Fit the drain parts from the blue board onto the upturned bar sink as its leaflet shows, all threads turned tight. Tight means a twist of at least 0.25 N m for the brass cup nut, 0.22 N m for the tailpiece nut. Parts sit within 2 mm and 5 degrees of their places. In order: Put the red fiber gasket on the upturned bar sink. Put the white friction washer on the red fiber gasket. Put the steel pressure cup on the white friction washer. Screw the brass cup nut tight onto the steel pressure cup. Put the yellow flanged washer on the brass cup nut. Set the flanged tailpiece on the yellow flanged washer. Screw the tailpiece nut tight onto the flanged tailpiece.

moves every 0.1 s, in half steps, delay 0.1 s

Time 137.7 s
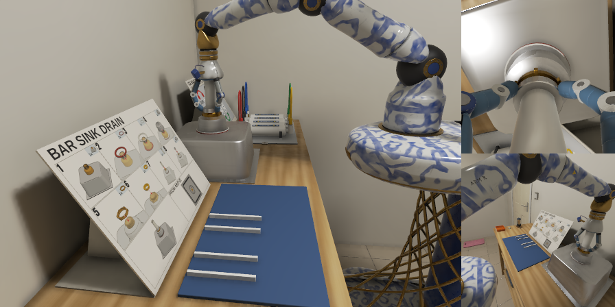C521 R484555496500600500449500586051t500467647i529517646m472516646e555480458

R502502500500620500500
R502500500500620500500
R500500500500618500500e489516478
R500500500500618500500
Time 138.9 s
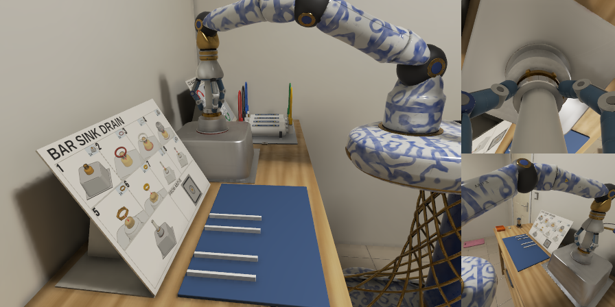C521 R484555496500600500598500482053t500465647i530517647m471517647e551487450

R500498500500384500500t500497500
R500500500500382500500t500497500i503501500m498502500
R500500502500382500500m498501500
R502498502500382500500i501501500m498501500
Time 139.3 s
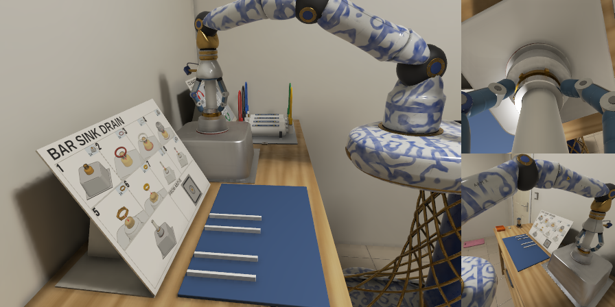C521 R484555496500600500582500557058t500463647i532518647m469518647e552485452

R500498500500382500500
R500498500500382502500
R500500500500382500500e506492511
R500500500500382500500i501500500
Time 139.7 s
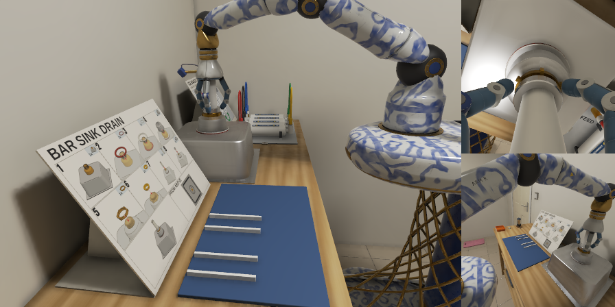C521 R484555496500600500506500600060t500462647i533519647m467519647e554481456

R500500500500382500500
R502498500500382500500
R502498500500382500500
R500500500500382500500
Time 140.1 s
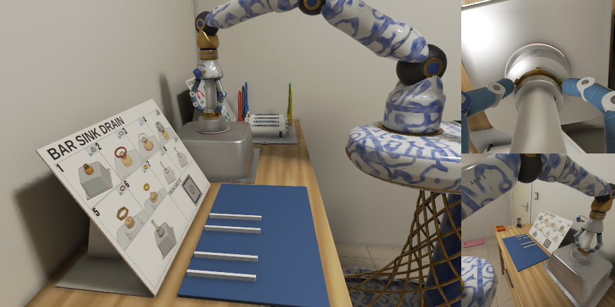C521 R484555496500600500426500567061t500462647i533519647m467519647e556479459

R500500500500382500500
R500498500500382502500
R500498500500382502500e505494513
R500500500502382500500
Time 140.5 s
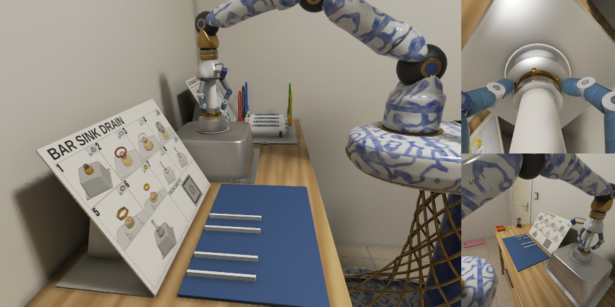C521 R484555496500600500401500485061t500462647i533519647m467519647e557477464

R500500500502382500500
R500500500500384500500
R500500502500382500500
R500500500500382500500t500503500i497499500m503499500
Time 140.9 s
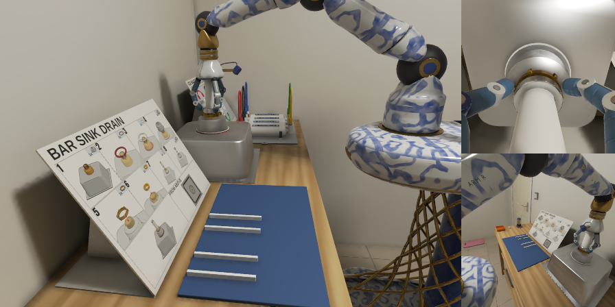C521 R484555496500600500449500414061t500462647i533519647m467519647e559477467

R500498500500384502500t500505500i496498500m505498500
R500498500500390502500t500505500i496498500
R502500500502430500500t500505500i496497500m505497500
Rt500501500i496497500m501500500
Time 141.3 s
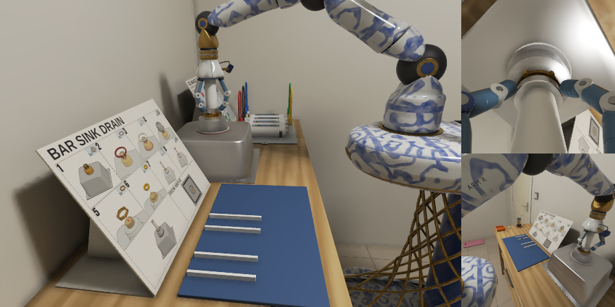C521 R484555496500600500533500406054t500465647i531518647m470517647e560476472

Rt500502499i498499499m503499499
Rt500506498i495497498m508497497
R500500500t500510497i491495497m512494496
Rt500510497i489494497m513493496
R500500500500510500500
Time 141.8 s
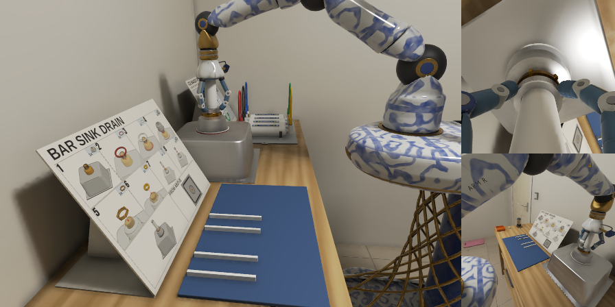C521 R484555496500600500543500410051t500467646i529517646m470516646e560476472

R500502500498552500500
R500502500498594500500
R502500500500614500500e493502473
R502500498500618500500
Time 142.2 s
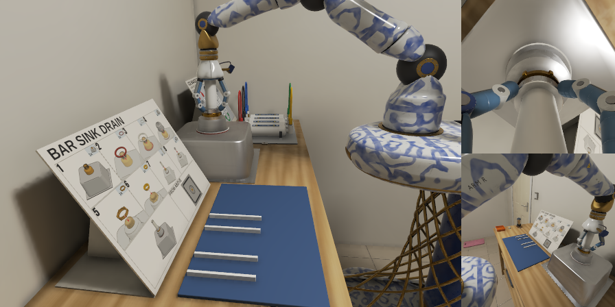C521 R484555496500600500507500400051t500467646i529516646m471517646e560476471

R500500498500620500500
R500500500498618500500
R500500500498618500500
R500500500500618500500
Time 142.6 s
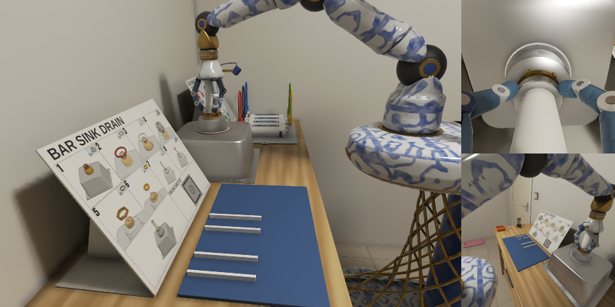C521 R484555496500600500427500432051t500467646i529516646m471517646e558477466

R500500500500618500500i488496496
R500500500498620500500
R500500500498620500500
R500500500500618500500e489510476
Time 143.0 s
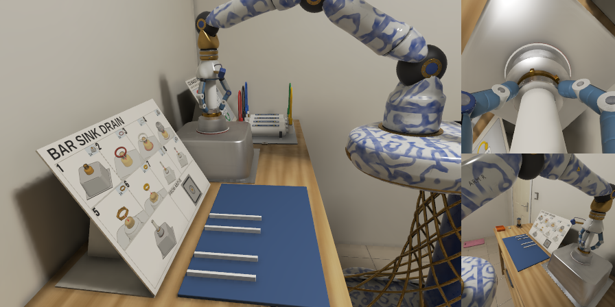C521 R484555496500600500401500514051t500467646i529517646m471517647e557478462

R500500500500618500500
R500500500500618500500
R500500500498618500500
R500500500498618500500
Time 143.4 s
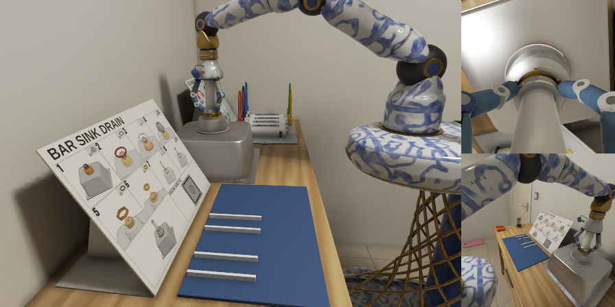C521 R484555496500600500449500586051t500467646i529517646m471517647e555480458

R500500500500620500500
R500500500500618500500e491514477
R500500500500618500500
R502500500500618500500
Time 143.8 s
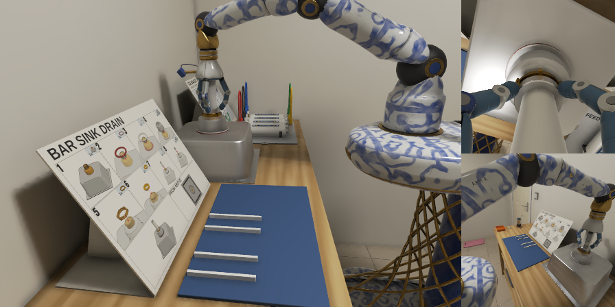C521 R484555496500600500536500593051t500467646i529517646m471517647e553483454

R502500500500618500500
R502500500500618500500
R502500500500618500500
R502500500500610500500t500507498i491496497m508494497
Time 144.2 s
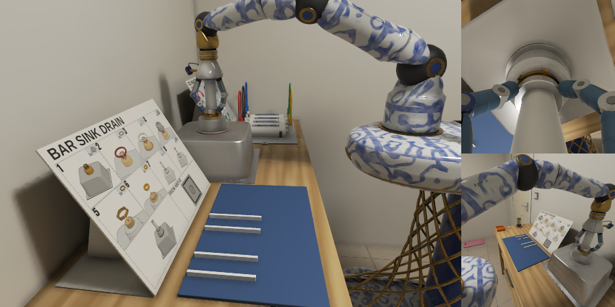C521 R484555496500600500595500531051t500467646i529517646m471517647e552486451

R502498500500568500500t500502499i497499499m503498499
R502498500500514500500t500499500i500501500m500501500e497506495
R500498500500456500500t500499500i501501500m499501500
R500498500500412500500t500499500i502501500m498501500
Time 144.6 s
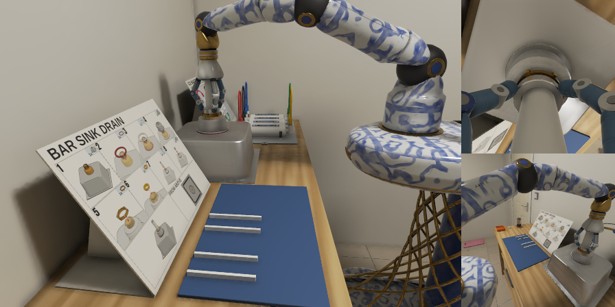C521 R484555496500600500598500482053t500466646i530517646m470517647e551487449

R500498500500394500500t500498500i502501500m498501500
R500498500500392500500i503501500m497502500
R500500500500392502500t500498500i502501500
R500500502500392502500
